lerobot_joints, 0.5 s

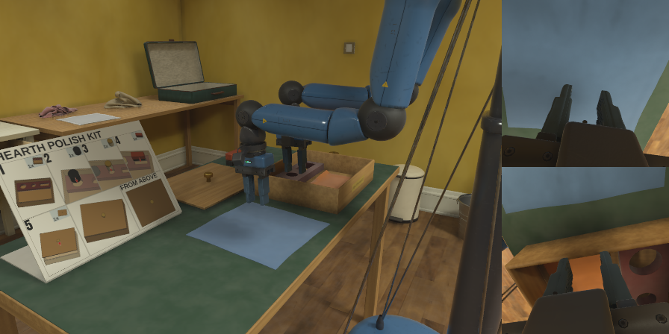R joints -37 11 85 2 -100 -51, 405 37 879, -8 -1 -100, 100 -4 -8, 37. L joints 3 0 93 0 -98 -96, 416 235 847, -9 0 -100, -99 5 9, 34. Torso joints 789. Base. Camera -99 1052 1245, 52 -80 -31, -84 -55 -1
{"right_j1.pos": -36.6, "right_j2.pos": 11.3, "right_j3.pos": 84.7, "right_j4.pos": 2.5, "right_j5.pos": -100.0, "right_j6.pos": -50.7, "right_grip.pos": 39, "left_j1.pos": 3.1, "left_j2.pos": 0.1, "left_j3.pos": 92.7, "left_j4.pos": -0.2, "left_j5.pos": -98.0, "left_j6.pos": -95.7, "left_grip.pos": 36, "t1.pos": 789.4, "forward.pos": 0.0, "left.pos": 0.0, "turn_left.pos": 0.0}

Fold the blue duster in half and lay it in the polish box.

{"right_j1.pos": -46.4, "right_j2.pos": 20.8, "right_j3.pos": 56.5, "right_j4.pos": 0.2, "right_j5.pos": -77.7, "right_j6.pos": -40.1, "right_grip.pos": 39, "left_j1.pos": 18.4, "left_j2.pos": 0.7, "left_j3.pos": 82.9, "left_j4.pos": -0.7, "left_j5.pos": -83.9, "left_j6.pos": -111.9, "left_grip.pos": 36, "t1.pos": 789.5, "forward.pos": 0.0, "left.pos": 0.1, "turn_left.pos": 0.0}
